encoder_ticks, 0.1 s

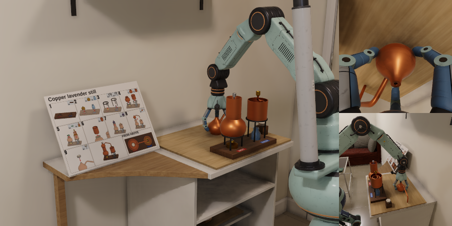R joints 5 35 94 2 42 -18, 514 -49 41, 0 1 -100, 98 20 0, 72, tips 0 -44 147, 39 22 146, -38 22 146. Torso joints 256. Base. Camera -761 1359 640, 72 -64 -27, -66 -75 0
2109,2448,3119,2067,2527,1840,72,0,-44,147,39,22,146,-38,22,146,256,0,0,2048

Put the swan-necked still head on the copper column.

2109,2440,3119,2067,2533,1840,57,0,-35,146,27,16,145,-27,16,145,256,0,0,2048
